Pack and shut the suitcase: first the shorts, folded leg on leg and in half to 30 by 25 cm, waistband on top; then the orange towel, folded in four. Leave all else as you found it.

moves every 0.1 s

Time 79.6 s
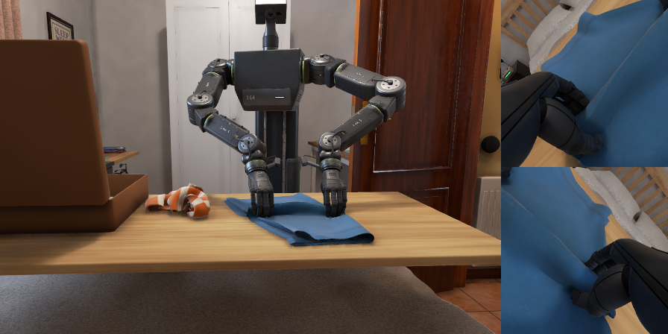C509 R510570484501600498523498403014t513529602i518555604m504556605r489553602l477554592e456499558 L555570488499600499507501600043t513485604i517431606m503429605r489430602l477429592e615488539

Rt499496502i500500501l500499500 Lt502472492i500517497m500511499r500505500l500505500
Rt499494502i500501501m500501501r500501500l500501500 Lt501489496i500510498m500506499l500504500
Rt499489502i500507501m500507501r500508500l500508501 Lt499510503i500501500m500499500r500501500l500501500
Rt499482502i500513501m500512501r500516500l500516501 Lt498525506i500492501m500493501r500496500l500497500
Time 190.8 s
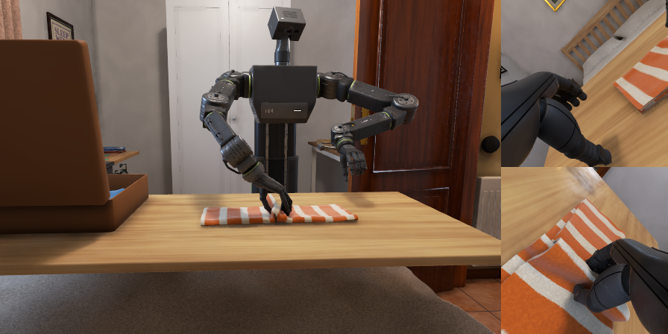C509 R515570485503600500600497508020t514534601i517565606m503570605r489577602l477577591e469499544 L580551522502591458497542591069t512502604i518420605m503420605r489420603l476419589e647498585

Rt499467504i500512500m500507501r500501500
Rt499467502i501513499m500507500
Rt499471499i501512499m500507500l500501500
Rt500477498i501508499
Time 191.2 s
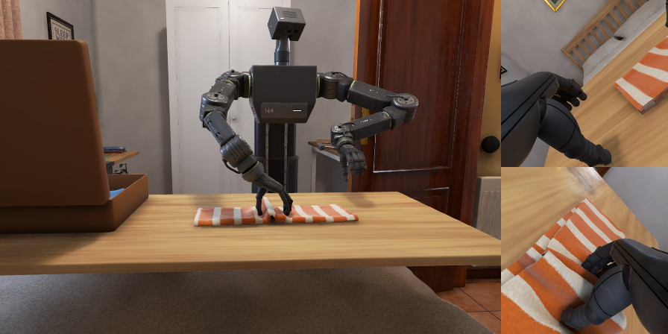C509 R514570485502600500600498508063t512502604i518578605m503577605r489577602l476579590e469499544 L580551522502591458497542591069t512502604i518420605m503420605r489420603l476419589e647498585

Rt500484497m500503500
Rt500498500i500499500m500499500r500498500l500498501
Rt500518502i500492501m500496501r500495500l500495501
Rt502536500i499483500m500491500
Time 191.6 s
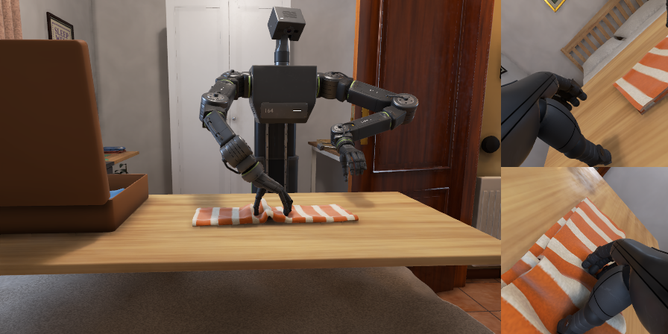C509 R514570485502600500600498508070t512495604i518578605m504578605r489576602l477576591e469499544 L580551522502591458497542591069t512502604i518420605m503420605r489420603l476419589e647498585

Rt503549492i499476498m500487499
Rt504542489i499479497m500488498r500496500l500497500
Rt503527489i500480496m500484498r500491500l500492500
Rt501508496i500485497r500487500l500487500
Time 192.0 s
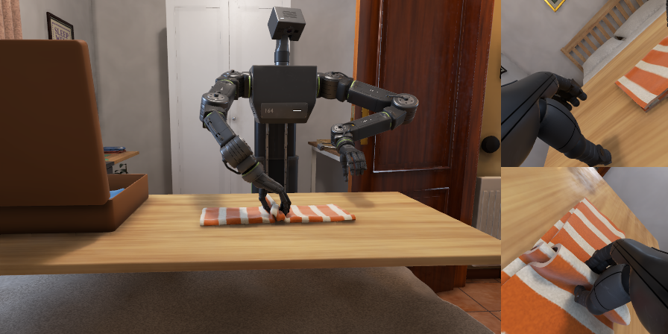C509 R514570485502600500600498508012t513535600i517558604m504562604r489567602l477568592e469499544 L580551522502591458497542591069t512502604i518420605m503420605r489420603l476419589e647498585

Rt501499501i500491499m500491500r500486500l500486500
Rt501497501i500495499m500496500r500492500l500492500
Rt500490503i500503501m500503501r500502500l500502501
Rt500481503i500511501m500510501r500510500l501510501
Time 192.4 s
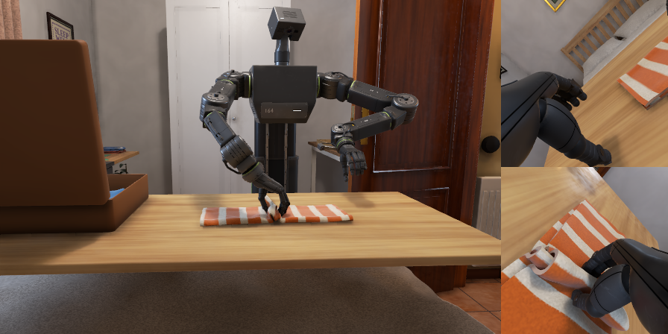C509 R514570485502600500600498508018t513528602i517558605m504560604r489560602l477561592e469499544 L580551522502591458497542591069t512502604i518420605m503420605r489420603l476419589e647498585

Rt500479503i500514501m500512501r500511500l500513500
Rt500480502i500514501m500511501r500510500
Rt500483501i500510500m500508501r500505500l500505499
Rt500485499i501507499m500506500r500502500
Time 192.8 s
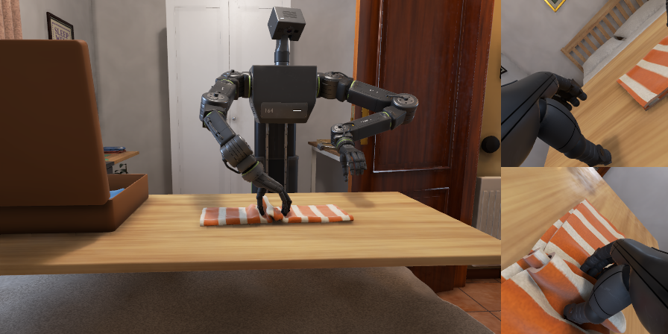C509 R514570485502600500600498508049t512509605i517571605m504571605r489571602l477572592e469499544 L580551522502591458497542591069t512502604i518420605m503420605r489420603l476419589e647498585

Rm500504500
Rt500499500i500501500m500501500r500496500l500497500
Rt501518499i500491500m500495500r500495500l500496500
Rt502534494i499483499m500491499
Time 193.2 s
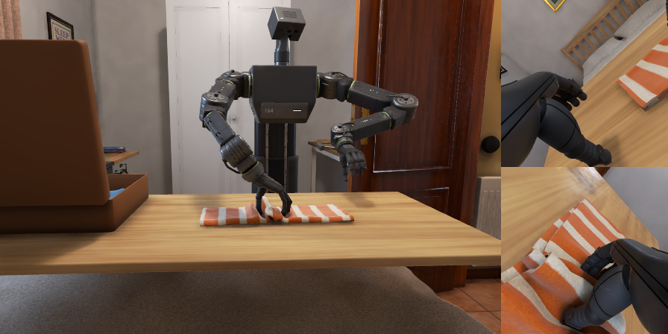C509 R514570485502600500600498508046t512511604i518569605m504571605r489568602l477569592e469499544 L580551522502591458497542591069t512502604i518420605m503420605r489420603l476419589e647498585

Rt504544487i499477497m500487499
Ri500481496m500487498r500495500l500495500
Rt502512496i500487497m500490499r500491500l500491500
Rt501501501i500492499m500493500r500490500l500490500
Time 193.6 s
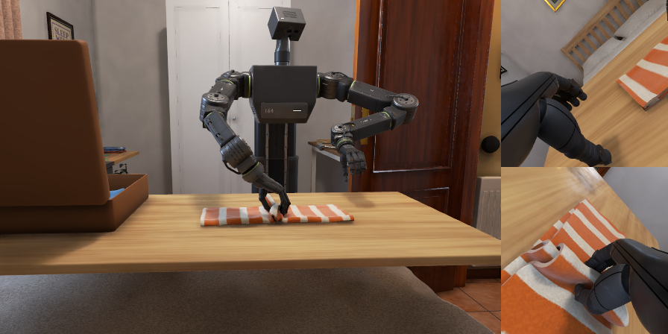C509 R515570485502600500600498508011t514536600i517558604m504560604r489561602l477562592e469499544 L580551522502591458497542591069t512502604i518420605m503420605r489420603l476419589e647498585

Rt500497502i500494500m500495500r500492500l500492500
Rt500495502i500496500m500496500r500494500l500495500
Rt499496502m500497500l500497500
Rt499496502i500498500r500496499l500498500
Rt499496501i500499500m500499500
Rt500496501l500499500
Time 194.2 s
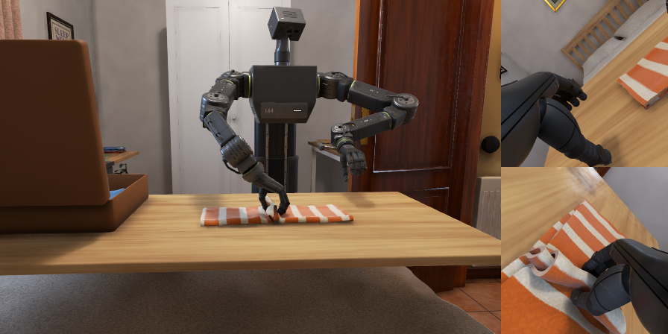C509 R515570485502600500600498508016t513529603i517557605m503558605r489554602l477555592e469499544 L580551522502591458497542591069t512502604i518420605m503420605r489420603l476419589e647498585

Rt500496501l500499500
Rt500496501
hold
Rt500496501i500501500l500501500
Rt500493501i500503500m500502500r501503500l500505500
Rt500490502i500505501m500504501r501507500l500509500
Rt500490502m500504501r500508500l500509500
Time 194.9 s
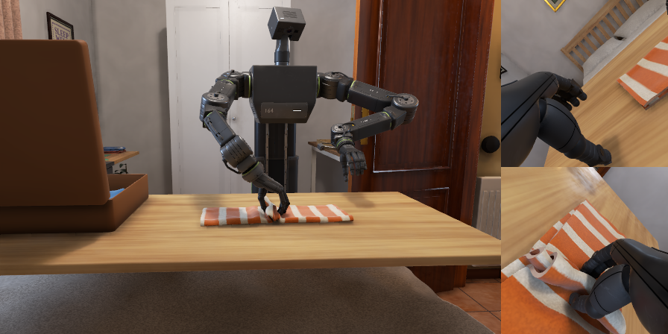C509 R514570485502600500600498508022t513524603i517558605m504559605r490557602l477559592e469499544 L580551522502591458497542591069t512502604i518420605m503420605r489420603l476419589e647498585

Rt499490502i500505501m500504501r500507500
Rt499491501i501505500
R499504501t500491501m500503501r500501500
Rt500491500i501504500
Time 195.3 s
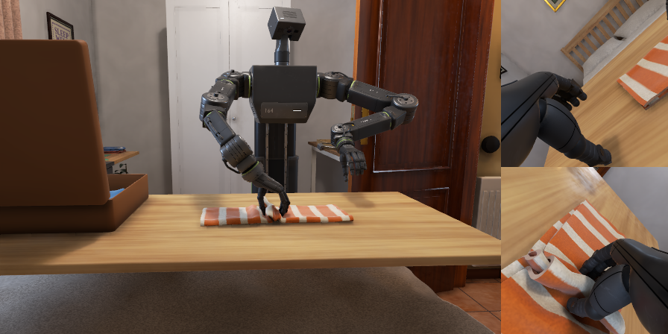C509 R514570485502600500600498508031t513519604i518562605m504562605r490564602l477565592e469499544 L580551522502591458497542591069t512502604i518420605m503420605r489420603l476419589e647498585

Rm500503500
Rt500493500i500503500
Rt500503500i500496500m500496500r500495500l500495500
hold
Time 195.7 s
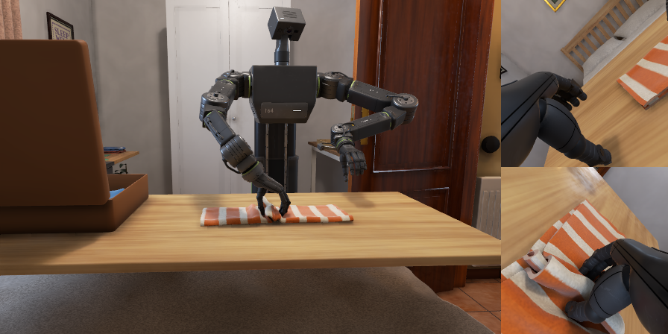C509 R514570485502600500600498508036t512515604i518563605m504563605r489563602l477564592e468499544 L580551522502591458497542591069t512502604i518420605m503420605r489420603l476419589e647498585

Rt500504500r500495500
Rt500505500i500496500m500496500l500498500
hold
Rt500505500
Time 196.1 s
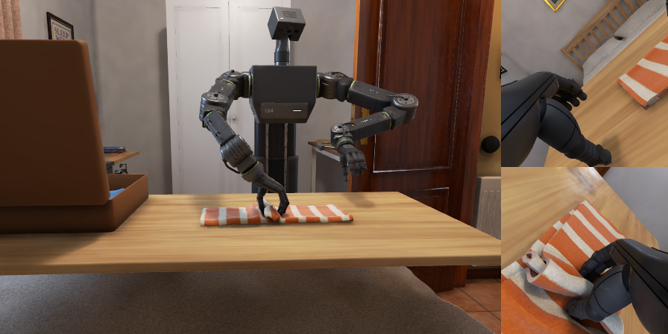C509 R514570485502600500600498508028t512518604i518558605m504558605r489558602l477559592e468499544 L580551522502591458497542591069t512502604i518420605m503420605r489420603l476419589e647498585

Rt501508499i500496500r500496500l500496500
Rt502523493i499488497m500494498r500495500l500495500
Rt504534486i499481494m500490497r500495500l500495500
Rt503525490i499485495r500495500l500496500
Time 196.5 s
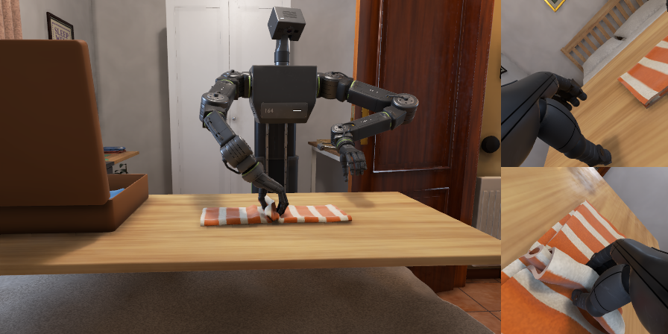C509 R514570485502600500600498508010t513530602i517552604m504554604r489553603l477554592e469499544 L580551522502591458497542591069t512502604i518420605m503420605r489420603l476419589e647498585

Rt502514495i500491497m500495499l500497500
Rt503523489i500485495m500492498r500496500l500497500
Rt505530484i500481493m500489497r500495499l500497500
Rt505531483i499480492m500489496
Rt504531482m500489496r500495499l500497500
